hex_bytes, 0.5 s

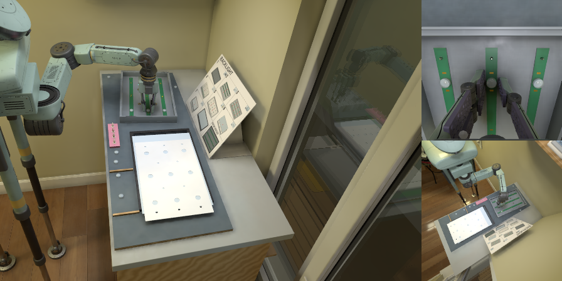R -174 872 1267, 0 100 0, -98 0 -18, 22. Base. Camera 913, 8 63 77, 99 -13 0

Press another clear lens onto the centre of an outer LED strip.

A2487960A800800800C88800800800
